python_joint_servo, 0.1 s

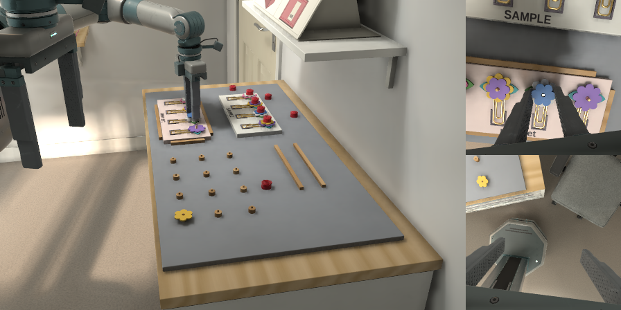R joints 119 46 -83 129 -56 98 -93, 396 -194 311, 0 0 -100, 0 -100 0, 128. L joints 66 89 -71 118 87 -86 63, 423 536 54, 0 0 -100, 57 -82 0, 37. Torso joints 691. Base. Camera 753 -792 616, -14 88 -46, 99 15 -1
right.servo_j([2.078, 0.801, -1.444, 2.254, -0.982, 1.712, -1.623])
right.gripper.move(0.128)
left.servo_j([1.150, 1.555, -1.235, 2.053, 1.523, -1.493, 1.107])
left.gripper.move(0.037)
torso.move(0.691)
base.move(0.000, 0.000, 0.000)

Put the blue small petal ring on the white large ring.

left.servo_j([1.140, 1.553, -1.242, 2.054, 1.513, -1.478, 1.111])
left.gripper.move(0.033)
